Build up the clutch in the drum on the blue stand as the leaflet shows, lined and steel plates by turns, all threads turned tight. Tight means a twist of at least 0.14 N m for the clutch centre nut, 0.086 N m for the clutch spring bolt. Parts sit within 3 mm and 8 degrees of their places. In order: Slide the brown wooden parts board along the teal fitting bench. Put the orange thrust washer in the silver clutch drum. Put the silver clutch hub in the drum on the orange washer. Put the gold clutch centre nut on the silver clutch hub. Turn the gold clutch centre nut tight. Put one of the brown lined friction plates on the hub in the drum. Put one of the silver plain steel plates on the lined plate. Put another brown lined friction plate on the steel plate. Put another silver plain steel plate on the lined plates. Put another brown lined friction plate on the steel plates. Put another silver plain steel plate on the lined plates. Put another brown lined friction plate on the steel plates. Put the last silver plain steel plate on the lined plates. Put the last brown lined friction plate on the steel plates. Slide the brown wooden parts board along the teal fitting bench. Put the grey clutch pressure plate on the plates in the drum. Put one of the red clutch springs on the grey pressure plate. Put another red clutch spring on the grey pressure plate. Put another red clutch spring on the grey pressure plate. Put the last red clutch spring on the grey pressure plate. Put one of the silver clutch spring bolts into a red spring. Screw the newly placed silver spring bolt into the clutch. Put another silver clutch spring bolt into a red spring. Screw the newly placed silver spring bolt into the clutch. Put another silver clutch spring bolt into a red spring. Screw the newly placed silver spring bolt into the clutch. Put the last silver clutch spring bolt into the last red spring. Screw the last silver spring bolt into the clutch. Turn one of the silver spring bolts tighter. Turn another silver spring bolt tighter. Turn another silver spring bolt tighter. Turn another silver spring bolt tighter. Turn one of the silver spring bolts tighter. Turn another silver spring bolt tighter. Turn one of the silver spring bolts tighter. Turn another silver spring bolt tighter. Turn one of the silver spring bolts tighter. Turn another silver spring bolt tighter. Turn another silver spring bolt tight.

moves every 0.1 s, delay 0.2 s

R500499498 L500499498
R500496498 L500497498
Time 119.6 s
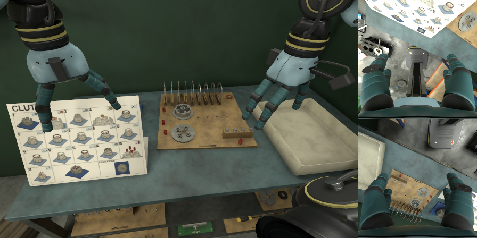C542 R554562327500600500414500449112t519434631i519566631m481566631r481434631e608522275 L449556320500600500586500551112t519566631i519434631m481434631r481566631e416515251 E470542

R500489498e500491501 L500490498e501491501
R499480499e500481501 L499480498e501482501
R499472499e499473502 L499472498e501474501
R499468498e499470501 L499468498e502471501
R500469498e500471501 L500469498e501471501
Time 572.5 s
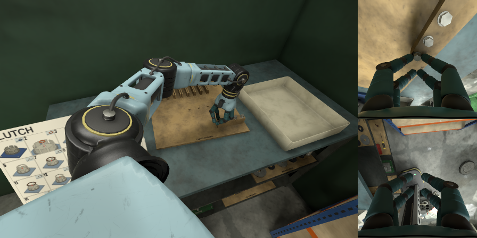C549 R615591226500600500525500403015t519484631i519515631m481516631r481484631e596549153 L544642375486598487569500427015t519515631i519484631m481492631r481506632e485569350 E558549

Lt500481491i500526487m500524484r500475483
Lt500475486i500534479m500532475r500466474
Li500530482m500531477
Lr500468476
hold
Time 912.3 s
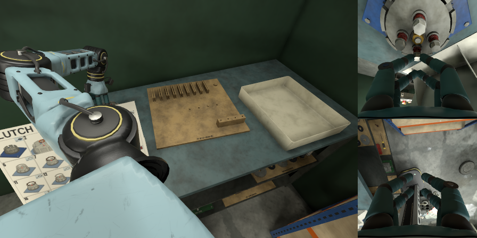C549 R615590227500600500525500403015t519484631i519515631m481516631r481484631e597549154 L412628377481590462589500455007t520511630i519488631m481496628r481505628e418552326 E558549

hold
L499499499501505500500
L498499500501508500500
L498499500500508500500
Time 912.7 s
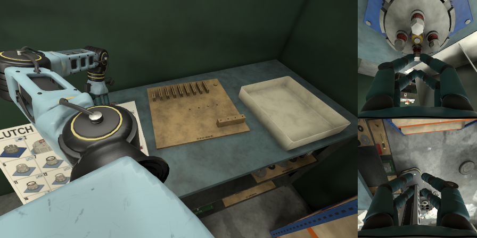C549 R615590227500600500525500403015t519484631i519515631m481516631r481484631e597549154 L412628377480590463588500453007t520511630i519488631m481496628r481505628e418551326 E558549

hold
hold
L499499499
hold
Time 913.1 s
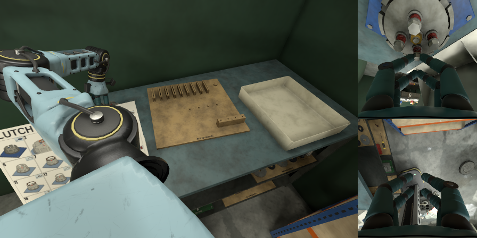C549 R615590227500600500525500403015t519484631i519515631m481516631r481484631e597549154 L411628377477590464585500447007t520511630i519488631m481496628r481505628e418551326 E558549

Lt498479489i501535476
Lt498476486i501538472m500529478r500471478
Lt498474485i501540469m500531475r500469475
L499499499501501500500i501540469m500532475r500468475
L499499499501506499500i501540468m500532474
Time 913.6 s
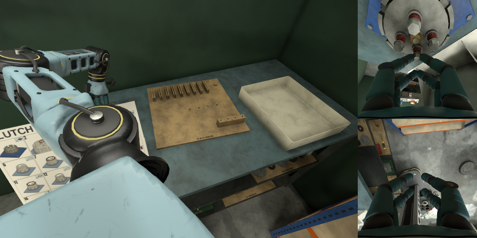C549 R615590227500600500525500403015t519484631i519515631m481516631r481484631e597549153 L411628377477590464585500447007t520511630i519488631m481496628r481505628e418551325 E558549

L498499500501510499500i501541468
L498499500500510500500i501541468
L499499500500507500500i501541468
Li501540468
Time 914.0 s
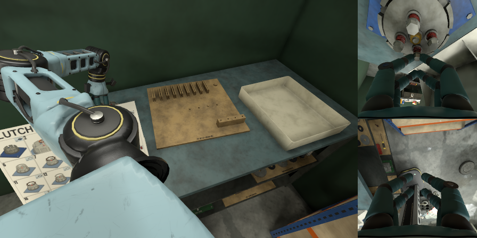C549 R615590227500600500525500403015t519484631i519515631m481516631r481484631e597549153 L411628377476591466582500442007t520511630i519488631m481496628r481505628e418550325 E558549

Li501540468
L499499499i501540468
Li502541468
L499499499500501500500i502541468
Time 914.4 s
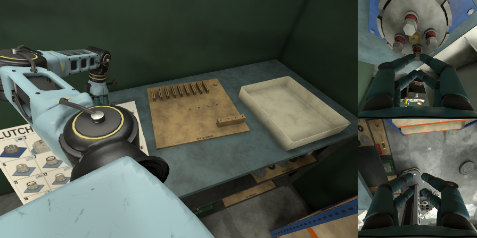C549 R615590227500600500525500403015t519484631i519515631m481516631r481484631e597549154 L411628377474591466579500439007t520511630i519488631m481496628r481505628e418550325 E558549

L499499499500504500500i502541467
L499499500500508500500i502541467
Li502541467
Li502541467
L499499499i502541467
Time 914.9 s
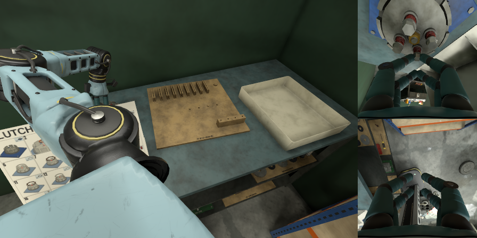C549 R615590227500600500525500403015t519484631i519515631m481516631r481484631e597549153 L411628377473590467577500436007t520511630i519488631m481496628r481505628e417550324 E558549

Li502541467
Li502541467
Li502541467
L499499499500502500500i502541467
L499499499500505500500i502541467
L499499499500508500500i502541467
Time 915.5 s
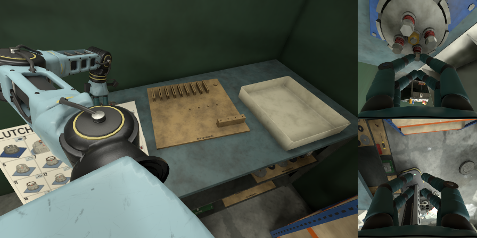C549 R615590227500600500525500403015t519484631i519515631m481516631r481484631e597549153 L411628377472591468575500434007t520511630i519488631m481496628r481505628e417550324 E558549

L499499499501508500500i502541467
Li502541467e497503497
Lt499476486i502538469
Li502535472
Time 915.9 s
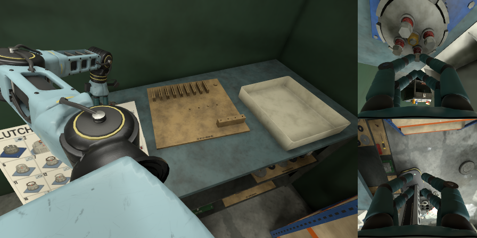C549 R615590226500600500525500403015t519484631i519515631m481516631r481484631e596549153 L411628378470591471570500429001t519509629i519492629m481496628r481505628e417549323 E558549

Li502535472
Li502535472
Lt499482490i502528480m500525482r500475482
Lt500493497i501511495m500509495r500491495
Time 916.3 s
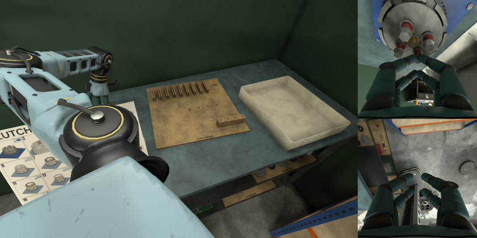C549 R615590226500600500525500403015t519484631i519515631m481516631r481484631e596548152 L411628378470591472569500428001t519509629i519492628m481495628r481505628e416550322 E558549

L495498494t500501500i500499500m500499500r500501500
Lt500503500i500497500m500497500r500503500
Lt500505500i500496500m500495500r500505500
hold
L498498497
L502488500500500499500i500501499m500499500r500501500
